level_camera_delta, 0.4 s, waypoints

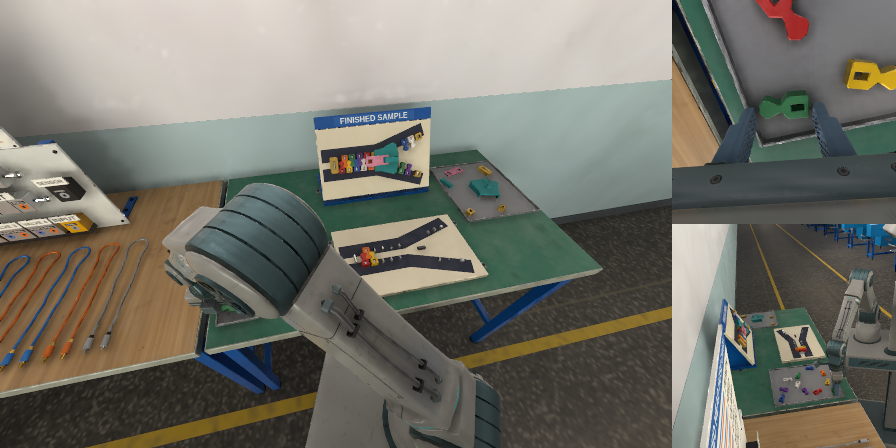R -291 643 261, 0 100 0, 100 0 4, 51. Base. Head 12 49. Camera 668, 0 75 66, 100 0 0

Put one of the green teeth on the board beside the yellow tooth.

R501491500500500500482 B500500500
